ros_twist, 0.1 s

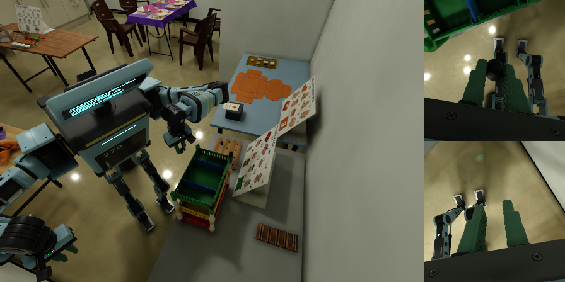R 424 -356 357, -1 1 -100, 0 -100 -1, 22. L 357 164 366, -1 2 -100, -15 -99 -1, 20. Base. Camera 853 -142 1070, -46 47 -75, 72 70 0

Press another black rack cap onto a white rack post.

right_twist: {linear: {x: 0.000, y: 0.000, z: 0.000}, angular: {x: 0.00, y: 0.00, z: 0.00}}
right_gripper: {position: 0.022}
left_twist: {linear: {x: 0.142, y: -0.176, z: 0.014}, angular: {x: 0.00, y: 0.00, z: 0.00}}
left_gripper: {position: 0.000}
cmd_vel: {linear: {x: 0.000, y: 0.000}, angular: {z: 0.00}}
